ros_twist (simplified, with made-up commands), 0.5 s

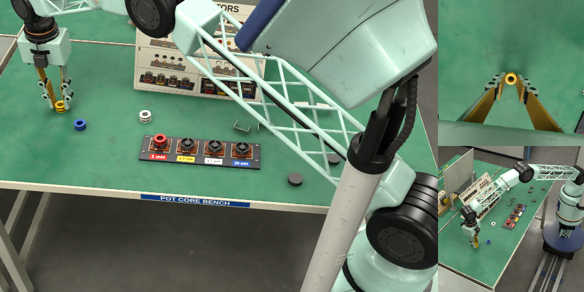R 846 652 38, 0 0 -100, -34 -94 0, 33. Base. Camera -373 542 1065, 65 -22 -73, -28 -96 5

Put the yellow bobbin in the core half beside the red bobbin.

twist: {linear: {x: -0.082, y: -0.106, z: 0.088}, angular: {x: 0.00, y: 0.00, z: 0.00}}
gripper: {position: 0.020}
cmd_vel: {linear: {x: 0.000, y: 0.000}, angular: {z: 0.000}}
